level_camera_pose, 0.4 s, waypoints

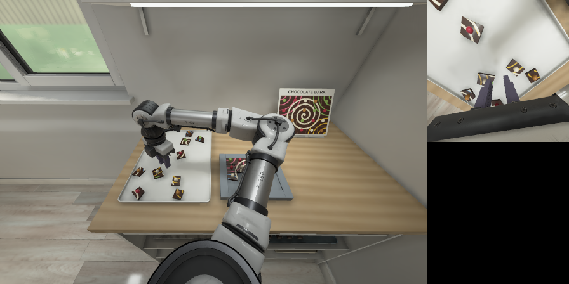R -196 446 370, 0 100 -1, 83 -1 -56, 25. Base. Head -8 42. Camera 533, 0 67 74, 100 0 0
R451612342500600499583499444025 B500500500 E500500

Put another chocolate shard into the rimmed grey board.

R418618345500600500582500443025
